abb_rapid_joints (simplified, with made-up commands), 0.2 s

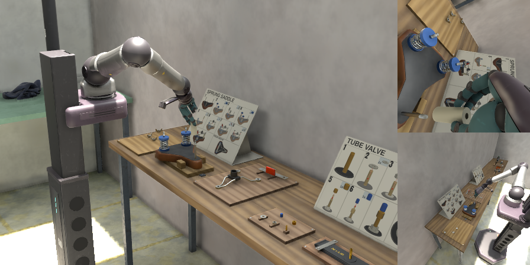R joints 88 70 65 123 -55 19 -81, 441 -100 219, 44 -14 -89, 25 97 -3, 18, tips 15 27 124, 25 60 126, 6 61 125, -10 43 56, -22 42 51. Torso joints 892. Base. Camera -670 -1841 867, 52 79 -32, 83 -55 -1
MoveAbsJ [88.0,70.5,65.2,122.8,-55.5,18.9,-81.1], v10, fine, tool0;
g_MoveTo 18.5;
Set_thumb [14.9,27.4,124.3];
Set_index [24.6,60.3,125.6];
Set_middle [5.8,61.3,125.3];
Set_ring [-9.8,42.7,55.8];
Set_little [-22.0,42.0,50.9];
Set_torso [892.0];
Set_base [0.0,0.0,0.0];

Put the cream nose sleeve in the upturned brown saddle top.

MoveAbsJ [87.5,71.9,62.7,121.2,-56.4,17.5,-81.6], v100, fine, tool0;
g_MoveTo 3.7;
Set_thumb [15.9,37.2,122.4];
Set_index [23.3,54.4,123.7];
Set_middle [5.7,56.5,123.4];
Set_ring [-10.0,42.1,55.9];
Set_little [-21.6,42.0,51.2];
Set_base [0.2,-0.1,0.0];
